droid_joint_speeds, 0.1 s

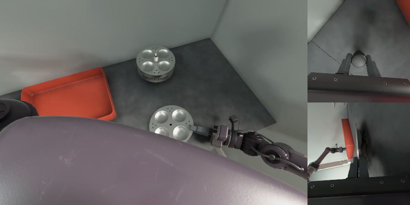R joints 56 71 -112 113 0 37 -54, 309 -80 808, 2 97 -24, 0 -24 -97, 2. L joints 61 105 -106 54 -56 30 -140, 97 781 798, -1 0 -100, -13 -99 0, 34. Torso joints 678. Base. Camera 111 23 1368, 41 14 -90, 33 -94 0

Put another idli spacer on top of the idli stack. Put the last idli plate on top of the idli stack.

[0.02, 0.01, 0.00, 0.02, -0.03, -0.04, 0.01, 1.00, 0.15, 0.26, 0.54, 0.26, -0.61, -0.36, -0.28, 1.00, -0.002, 0.000, 0.000, 0.00]
